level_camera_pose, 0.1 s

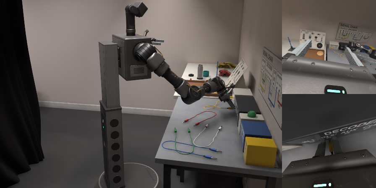R 640 673 1807, 58 80 -17, -27 0 -96, 24. L 166 279 2342, 95 7 -30, -30 7 -95, 110. Base. Camera 1551, 0 30 95, 100 2 0
R660668702558580483473500404024 L541570835595507470470507405110 B500500500

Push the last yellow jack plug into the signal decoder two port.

R660668702558580484473500404028 L541570836
